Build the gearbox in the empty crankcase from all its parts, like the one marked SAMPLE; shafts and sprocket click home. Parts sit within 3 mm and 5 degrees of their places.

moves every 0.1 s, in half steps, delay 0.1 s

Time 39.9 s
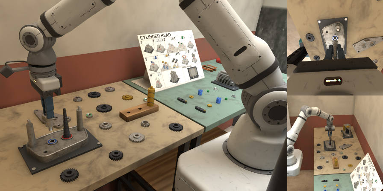C525 R438597401500600500435500576015e518491391

R500516500
R500506500
hold
hold
hold
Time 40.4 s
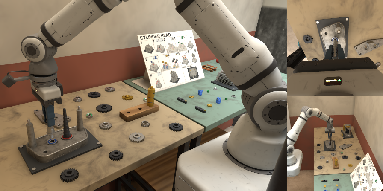C525 R438601401500600500435500576015e516493391

hold
R501510501
R501522501
R500526500
R500522500
R501520499
R500518500
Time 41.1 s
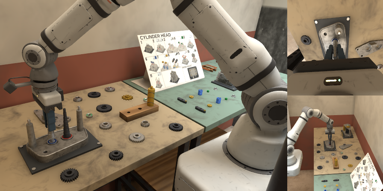C525 R438606401500600500435500576015e514495392

R500518500
R500518500
R503518500
R500526500
hold
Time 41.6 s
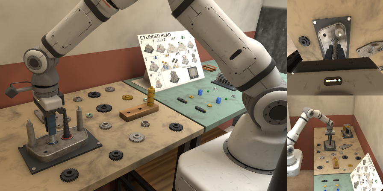C525 R438609401499600501435499576015e513496392

R500522500
hold
hold
R500510500
R500500500
R500496500
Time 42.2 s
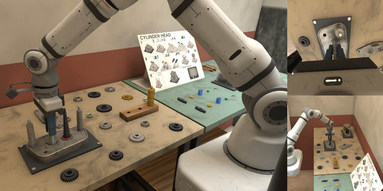C525 R438610401499600500435499576015e513496392

R500494500
R500492500
hold
R500496500
R500498500
hold
hold
R500500500500500500516
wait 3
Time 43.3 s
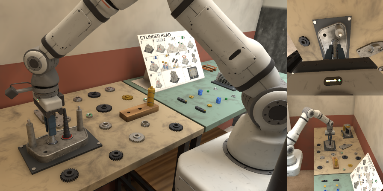C525 R438610401500600500435500576018e513496392

hold
hold
R501490499
R501470499
R500442500
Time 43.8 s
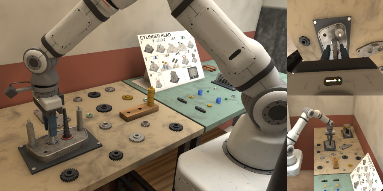C525 R438608401500600500435500576031e513496392

R501416501500498500500
R507412504500492500500
R518424510500486500500
R534448520499482499500
R553474532499482499500
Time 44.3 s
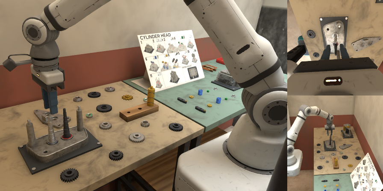C525 R440589402499600500430499571031e521488391

R569498542500482500500
R584516550500480500500
R591524554500480500500
R594526557501480499500
R594528557501480499500
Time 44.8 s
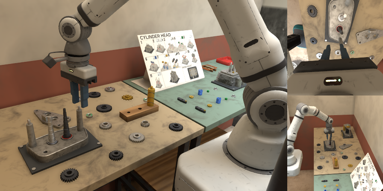C525 R460591415499600500418500558031e534479395

R592528555500480500500
R592528555500480500500
R592526555501478499500
R592526555501478499500
R592528555501480499500
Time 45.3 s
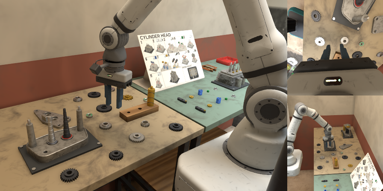C525 R485598430499600500409499541031e545475401

R591528557500480500500
R588528554500480500500
R578532547501482499500
R560540536501484499500
R538546522500486497500
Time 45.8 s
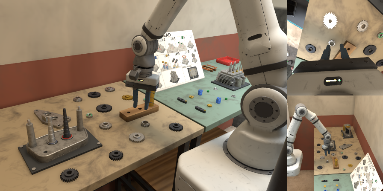C525 R507606444499600500403499524031e552473408

R520546512500488497500
R507536504
R501522501
R500510500
hold
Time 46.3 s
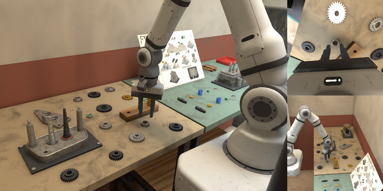C525 R511616446500600500402500517031e548477415

hold
hold
R499516499
R499530499
R500536500
R500530500
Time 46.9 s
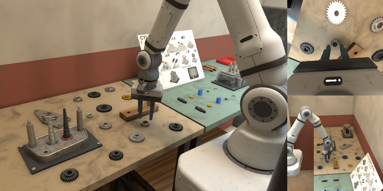C525 R511619446500600500402500518031e546479417

R501522499
R500514500
hold
hold
R500502500500500500484
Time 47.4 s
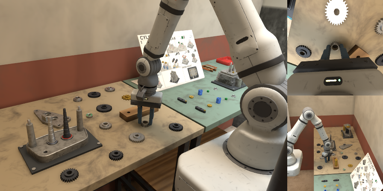C525 R511624446500600500402500518031e543482420

hold
hold
hold
hold
hold
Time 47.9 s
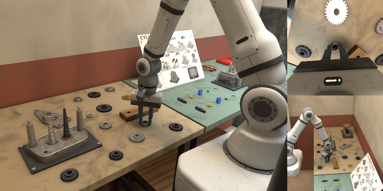C525 R511624446500600500402500518025e543482420

R500500500
R500484500
R499462499500498500500
R486438491
R472424483500498500500
R451426469500498500500
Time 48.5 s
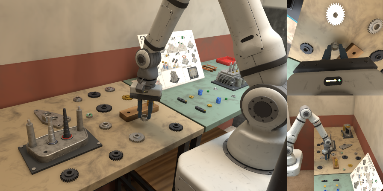C525 R509615445500600500401500517025e547478415

R433438459500498500500
R419454450500498500500
R410462447499496501500
R409466446
R409466446499498501500
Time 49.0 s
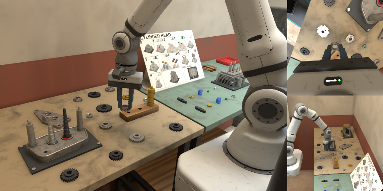C525 R489601433500600501401500514025e547474404

R409466443500498500500
R409464443500498500500
R409466446499498501500
R409466446499498501500
R408466445500496500500
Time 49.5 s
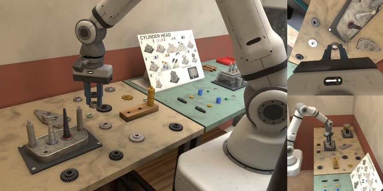C525 R465591418500600500401500512025e539477397

R409464443
R413468448499498501500
R420472452499498501500
R436488462
R452508471
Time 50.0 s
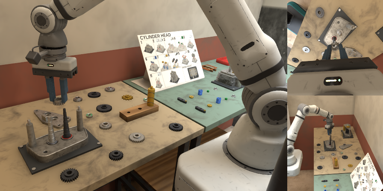C525 R443583404500600500401500510025e527483392

R473526484499498501500
R487534493
R497530497
R500518500
hold
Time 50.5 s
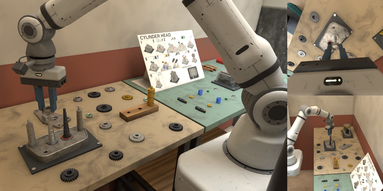C525 R438590401500600500400500509025e521489391

R501502501
R501500499
hold
hold
hold
R500520500
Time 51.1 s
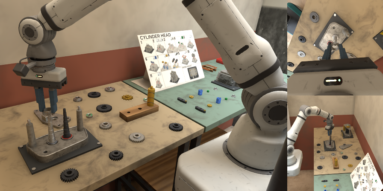C525 R438590401500600500400500509025e520489391

R500542500
R500566500
R500578500
R501574499
R500558500
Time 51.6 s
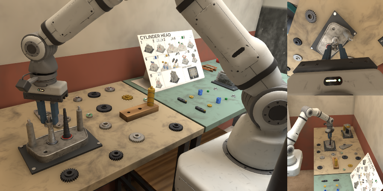C525 R438603401500600500400500509025e516493391

R500538500
R500526500
R500520500
R501518499
R501510499
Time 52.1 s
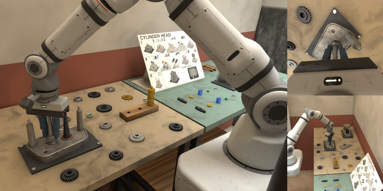C525 R438613401500600500400500509025e511498392

hold
hold
R500500500500500500510
R500500500500500500509
hold
hold
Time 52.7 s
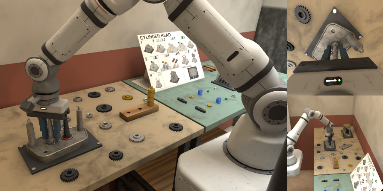C525 R438615401500600500400500509033e511498392

R500490500
R500472500
R500444500
R501420499
R503408506500504500500
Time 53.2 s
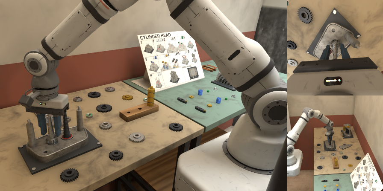C525 R438609401500600500400500509034e513496392

R505410514501512499500
R512428530501518499500
R520452547500520500500
R527476568500520500500
R532496585500520500500
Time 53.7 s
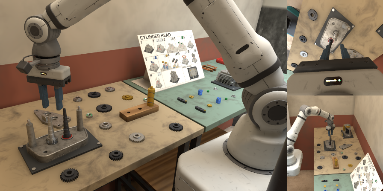C525 R440589407500600500402499520034e522487393

R536510595500520500500
R541514600500520500500
R542514598500518500500
R541514600500518500500
R541516600501520499500
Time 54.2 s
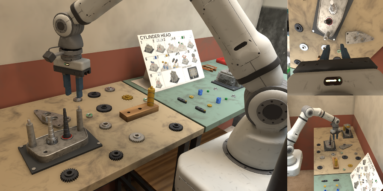C525 R450591431499600500407499538034e527486404

R541516600501520499500
R539516598500520500500
R539516598500520500500
R537526593501520499500
R532540583501520499500
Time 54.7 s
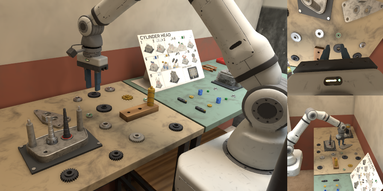C525 R460595458500600500416500554034e530489417

R526558564500522500500
R518572544501522501500
R511570526503516500500
R505556511501510499500
R503536503500506500500
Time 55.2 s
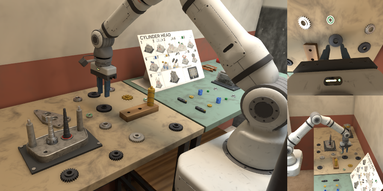C525 R466610473500600500427500568034e527497428

R500520500
R499510499
hold
R501500499
hold
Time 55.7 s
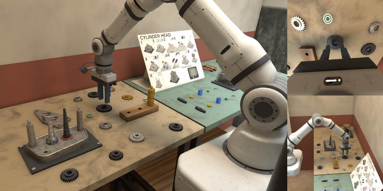C525 R466616474500600500429500570034e525500429

hold
hold
R500512500
R500526500
R500532500
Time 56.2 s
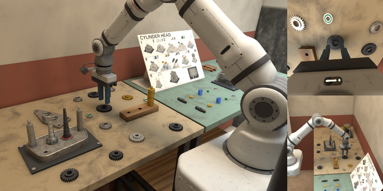C525 R467618474500600500429500570034e525500429

R500528500
R501520499
R500514500
hold
hold
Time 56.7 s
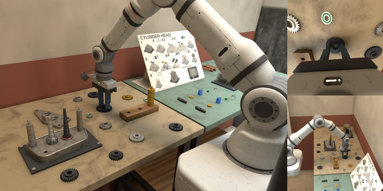C525 R467624474500600500429500570034e523503431

hold
R500498500500500500481
R500500500
hold
hold
R501496499
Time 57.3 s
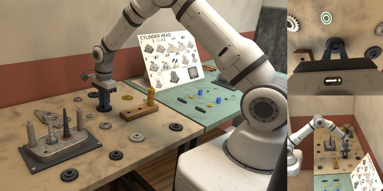C525 R467623474500600500429500570026e523504431

R501480499
R500456497500502500500
R496426487
R491408473500504500500
R484408449
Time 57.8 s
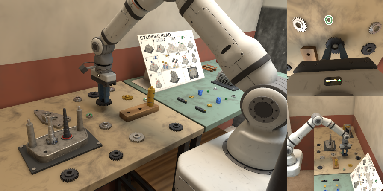C525 R466613472500600500429500571026e526499429

R479420429500504500500
R473438412500504500500
R471454403500504500500
R468464398
R468468395500504500500
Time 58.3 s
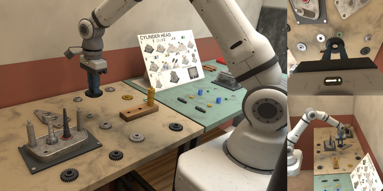C525 R460596451500600501432499573026e530488415

R468468395
R468468395500504500500
R467470396
R469470399497502500500
R473474412497502500500
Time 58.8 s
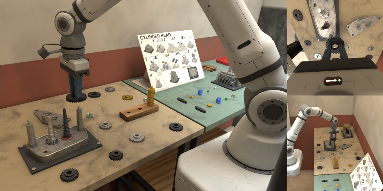C525 R451588423500600501434499575026e529483400

R477480427
R485494453500502500500
R492506474
R497512491
R500510497
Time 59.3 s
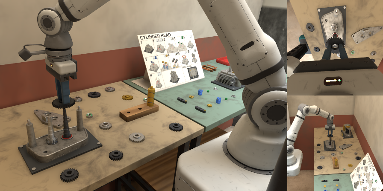C525 R447586409500600500435500576026e528483394

R500506500
hold
hold
hold
hold
R501516501
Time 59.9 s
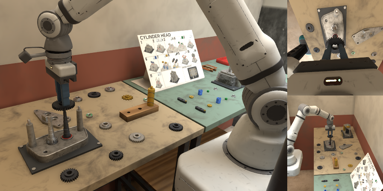C525 R447587409500600500435500576026e527484394

R501536501500502500500
R501558501
R501570499
R501574499
R500570500
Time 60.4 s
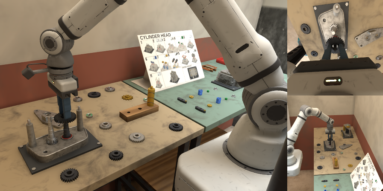C525 R447600409500600500436500577026e523487395

R500554500
R500536500
R500522500
R501516499
R500508500
